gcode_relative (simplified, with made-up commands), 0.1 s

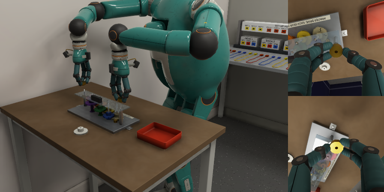R 505 4 123, -1 0 -100, -65 -76 1, 18, tips 0 -19 145, 12 16 146, -12 18 146. L 415 268 125, -1 1 -100, -17 99 1, 19, tips 0 21 145, 12 -15 147, -12 -15 146. Base. Camera 741 1223 506, -38 -86 -35, -92 40 0

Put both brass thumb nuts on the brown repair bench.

T1 G91 G1 X0.1 Y-17.5 Z-7.3 A0.0 B0.0 C-1.4 S3.7
T2 G91 G1 X-9.6 Y-4.3 Z-1.8 A0.0 B0.0 C-2.8 S4.0
